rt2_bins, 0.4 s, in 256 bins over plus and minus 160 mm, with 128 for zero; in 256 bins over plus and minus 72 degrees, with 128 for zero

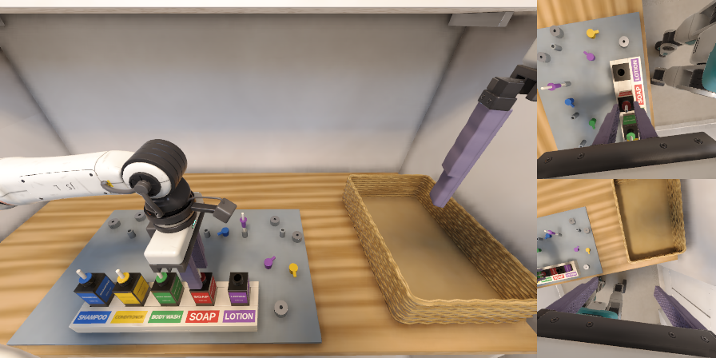R 405 -173 392, 0 0 -100, 0 -100 0, 128. L 312 242 151, 0 0 -100, -94 -34 0, 32. Base. Head 20 37. Camera 152 30 562, 75 27 -60, 34 -94 0

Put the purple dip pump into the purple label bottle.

0 128 128 128 128 128 128 0 130 128 151 128 128 128 191 128 128 128 128 128
